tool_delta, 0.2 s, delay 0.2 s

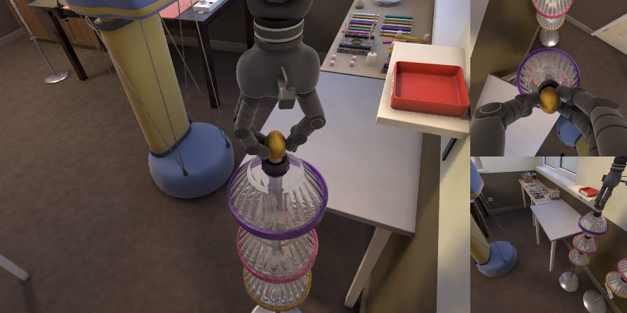R 34 354 372, -1 100 1, -100 -1 2, 25, tips 0 -24 176, 15 22 178, -15 24 178. Base. Camera 1500, -7 71 70, 99 10 0

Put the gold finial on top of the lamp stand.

R499502504502498594485t500518493i500486495m500484494 B500500500
